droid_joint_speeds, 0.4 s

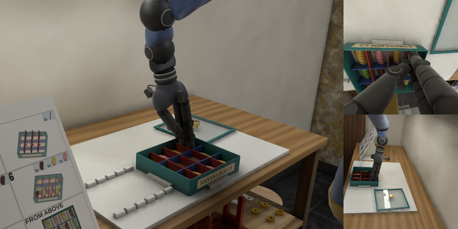R joints 104 18 -124 103 -71 15 -100, 679 -92 64, -17 -18 -97, 3 -98 17, 0, tips 0 26 174, 15 28 192, -15 28 192. Torso joints 661. Base. Camera -30 718 533, 63 -69 -34, -72 -69 5

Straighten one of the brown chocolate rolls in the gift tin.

[0.14, 0.08, -0.01, 0.30, 0.05, -0.33, 0.25, 1.00, 0.000, -0.005, 0.008, 0.000, 0.021, 0.005, 0.000, 0.000, 0.000, -0.001, 0.000, 0.000, 0.000]
